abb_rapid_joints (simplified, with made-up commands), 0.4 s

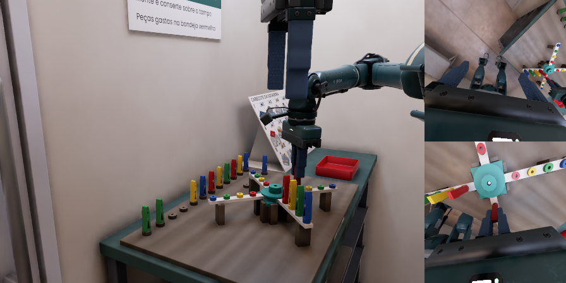R joints 71 92 -76 134 -93 86 27, 295 -356 124, 1 -1 -100, 25 -97 1, 11. L joints 141 14 -117 88 -40 84 -121, 414 36 363, 0 0 -100, 0 -100 0, 110. Torso joints 456. Base. Camera 492 433 387, 2 -97 -23, -100 -1 -1
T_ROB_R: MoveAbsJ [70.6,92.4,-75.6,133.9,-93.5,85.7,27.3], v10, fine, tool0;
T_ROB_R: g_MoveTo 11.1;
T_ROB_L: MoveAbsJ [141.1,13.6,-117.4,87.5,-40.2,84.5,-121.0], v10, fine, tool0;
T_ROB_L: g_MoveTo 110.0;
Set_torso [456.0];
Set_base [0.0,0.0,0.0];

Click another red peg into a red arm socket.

T_ROB_R: MoveAbsJ [68.7,92.0,-77.5,132.9,-95.4,83.1,26.9], v20, fine, tool0;
T_ROB_R: g_MoveTo 0.0;
T_ROB_L: MoveAbsJ [140.8,12.9,-117.3,86.4,-40.1,85.0,-121.3], v20, fine, tool0;
Set_torso [454.2];
